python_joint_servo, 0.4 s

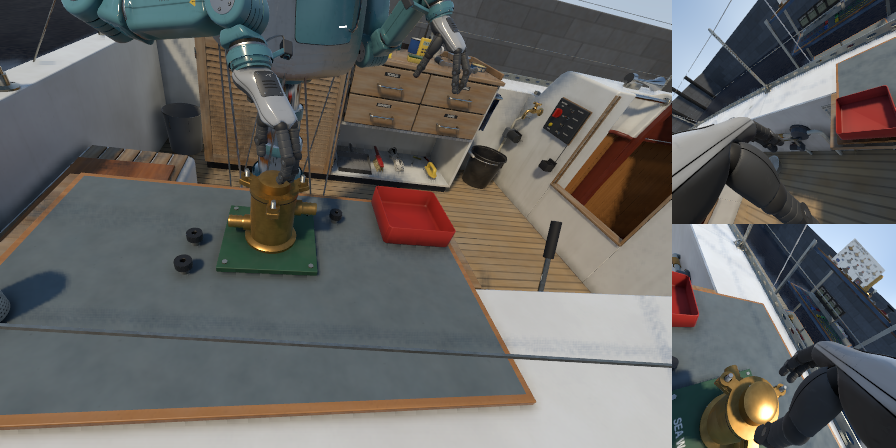R joints -13 37 3 129 17 -74 33, 369 -347 196, 0 -1 -100, 98 -20 0, 70, tips 15 4 124, 24 89 126, 6 89 125. L joints 6 7 -15 143 -4 -107 15, 369 179 285, 0 0 -100, -100 0 0, 96, tips 15 12 123, 21 -106 124, 4 -106 125. Torso joints 374. Base. Camera 720 -654 464, -43 65 -63, 73 66 19
right.servo_j([-0.232, 0.645, 0.049, 2.258, 0.300, -1.299, 0.576])
right.gripper.move(0.070)
right.move_thumb(0.015, 0.004, 0.124)
right.move_index(0.024, 0.089, 0.126)
right.move_middle(0.006, 0.089, 0.125)
left.servo_j([0.113, 0.116, -0.268, 2.490, -0.064, -1.871, 0.266])
left.gripper.move(0.096)
left.move_thumb(0.015, 0.012, 0.123)
left.move_index(0.021, -0.106, 0.124)
left.move_middle(0.004, -0.106, 0.125)
torso.move(0.374)
base.move(0.000, 0.000, 0.000)

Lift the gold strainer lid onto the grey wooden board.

right.servo_j([-0.218, 0.629, 0.022, 2.256, 0.274, -1.306, 0.583])
right.gripper.move(0.071)
right.move_thumb(0.016, 0.004, 0.124)
right.move_index(0.023, 0.090, 0.126)
right.move_middle(0.006, 0.090, 0.125)
left.servo_j([0.112, 0.116, -0.267, 2.490, -0.063, -1.871, 0.266])
